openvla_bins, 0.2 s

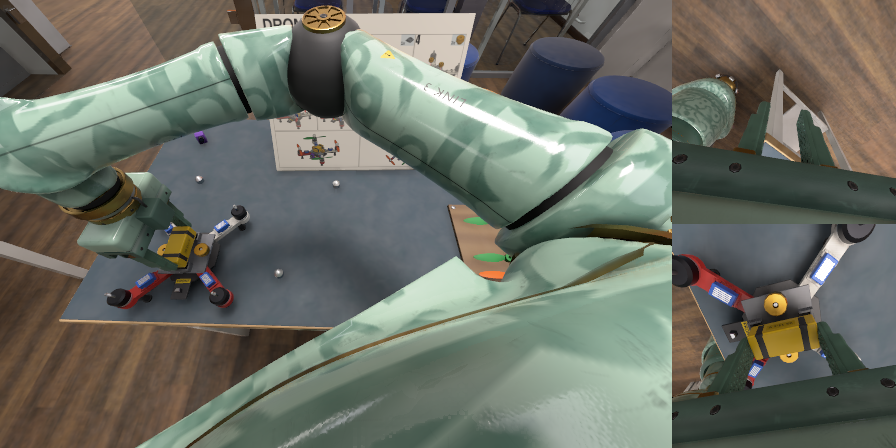R -280 34 390, 1 49 87, -2 -87 49, 69. L -622 165 268, 0 49 87, -50 -75 43, 31. Base. Head -29 60. Camera 435, 0 -50 -87

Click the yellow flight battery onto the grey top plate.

128 130 132 128 128 128 133 128 128 128 128 128 128 72 128 128 128 128 128
